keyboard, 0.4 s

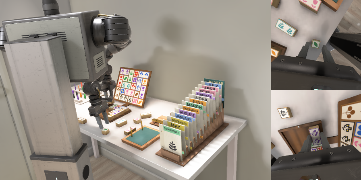R -239 589 1529, 0 100 0, 69 0 72, 30. L -234 594 1177, 17 98 -9, -47 0 -88, 44. Base. Camera 1452, -4 33 94, 99 11 0

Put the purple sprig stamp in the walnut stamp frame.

R> d1 f3 x8 L> d1 f3 s1
